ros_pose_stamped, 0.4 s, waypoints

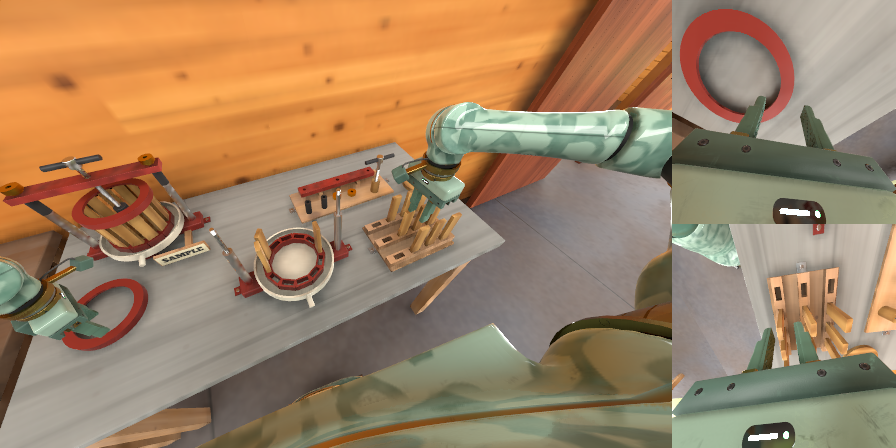R 408 -330 986, 0 1 -100, 98 19 0, 28. L 436 441 862, -1 1 -100, -81 -58 0, 50. Base. Camera 130 -25 1391, 59 -20 -78, -32 -95 0
right_pose: {position: {x: 0.4076, y: -0.3305, z: 0.9855}, orientation: {x: -0.635, y: -0.772, z: -0.002, w: 0.003}}
right_gripper: {position: 0.0283}
left_pose: {position: {x: 0.4360, y: 0.4408, z: 0.8618}, orientation: {x: -0.889, y: 0.458, z: 0.005, w: 0.001}}
left_gripper: {position: 0.0500}
base: {forward: 0.0000, left: 0.0000, turn_left: 0.000}

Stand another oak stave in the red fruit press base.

right_pose: {position: {x: 0.3995, y: -0.3669, z: 0.9500}, orientation: {x: -0.669, y: -0.743, z: -0.001, w: 0.002}}
left_pose: {position: {x: 0.4362, y: 0.4410, z: 0.8616}, orientation: {x: -0.889, y: 0.458, z: 0.005, w: 0.001}}
